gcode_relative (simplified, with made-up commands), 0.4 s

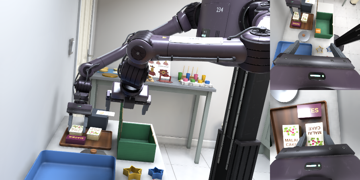R 581 -267 31, 15 40 -91, 94 -34 0, 56. L 492 102 258, -19 -64 -74, -96 29 -1, 110. Base. Camera 816 956 547, -37 -90 -23, -93 35 12

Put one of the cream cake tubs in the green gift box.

T1 G91 G1 X-7.5 Y-10.2 Z63.6 A0.3 B0.1 C-2.4 S51.7
